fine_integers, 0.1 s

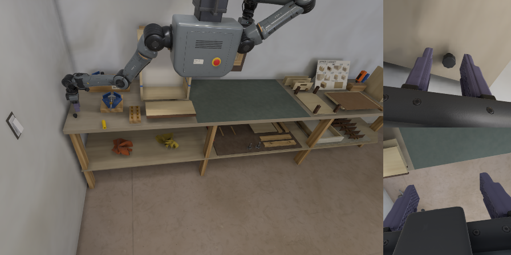R 270 -351 582, 0 0 -100, 0 -100 0, 94. L 241 751 76, 0 0 -100, -99 -13 0, 42. Base. Camera -1044 349 1043, 70 -24 -67, -22 -97 12
27035,-35069,58209,-31403,-18,-14,9400,24054,75083,7620,23641,-20665,59,4233,0,0,0

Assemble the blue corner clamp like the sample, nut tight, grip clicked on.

27049,-35074,58231,-31416,-17,-6,9400,23156,77557,7020,21902,-22607,2,4233,-17,1,4
